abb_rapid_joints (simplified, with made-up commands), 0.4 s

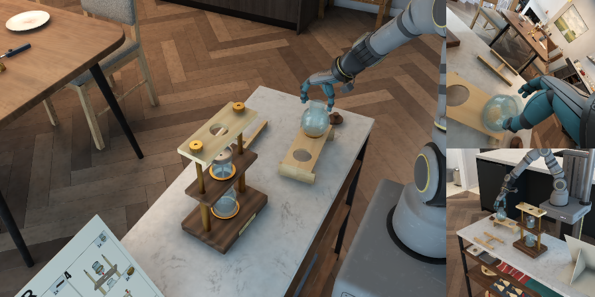R joints 63 23 14 115 54 25 -91, 398 -281 152, 0 0 -100, 99 -11 0, 59, tips 13 4 105, 18 75 106, 3 75 106. Torso joints 574. Base. Camera 117 589 843, 41 -60 -69, -85 -52 -5
MoveAbsJ [63.3,22.5,14.0,115.2,53.6,25.2,-91.1], v10, fine, tool0;
g_MoveTo 58.6;
Set_thumb [12.8,3.7,104.5];
Set_index [18.3,74.8,105.6];
Set_middle [3.5,74.9,105.7];
Set_torso [573.7];
Set_base [0.0,0.0,0.0];

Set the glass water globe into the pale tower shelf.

MoveAbsJ [64.3,24.2,15.2,115.6,55.7,23.6,-94.1], v30, fine, tool0;
g_MoveTo 58.7;
Set_thumb [12.1,3.7,104.5];
Set_index [18.2,75.0,105.6];
Set_middle [3.5,75.1,105.7];
Set_base [0.1,-0.2,0.0];
